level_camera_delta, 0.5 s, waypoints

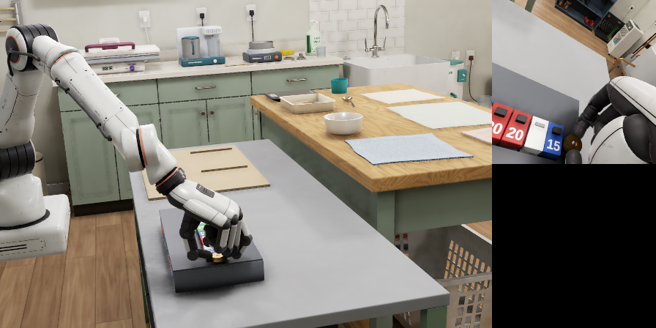R -86 552 1197, 0 100 0, 100 0 -6, 8, tips 21 46 154, 25 85 156, 9 64 89, -14 60 80, -31 59 73. Base. Camera 605, -1 27 96, 100 5 0

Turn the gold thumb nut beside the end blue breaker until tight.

R499500502500508500492t506517493i503483492m500500499r500501499l501500500 B500500500
